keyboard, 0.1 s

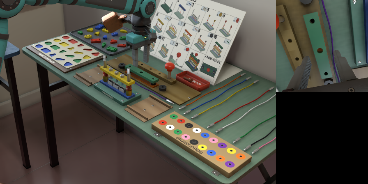R 16 730 1417, 0 100 -1, -74 -1 -67, 44. Base. Camera 811, 0 52 85, 100 -1 0

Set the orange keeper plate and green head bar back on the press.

> f2
